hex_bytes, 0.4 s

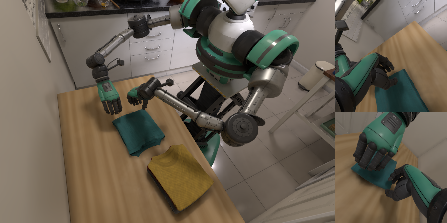R -173 625 525, 6 99 -8, 54 -10 -83, 25, tips 15 27 124, 21 67 125, 4 67 125, -13 68 122, -28 69 109. L -60 621 556, 1 100 -1, 56 -1 -83, 26, tips 15 -26 124, 21 -67 125, 4 -67 125, -13 -67 122, -27 -70 109. Base. Camera 1485, 8 76 64, 99 -11 0

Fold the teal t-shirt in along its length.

8198578E17B67FF82AC238008008008007F38008018008008008008008008008007D76F09167AE80781FC2D8027F08007FD8117F980080E7F9800800800800800800800800800
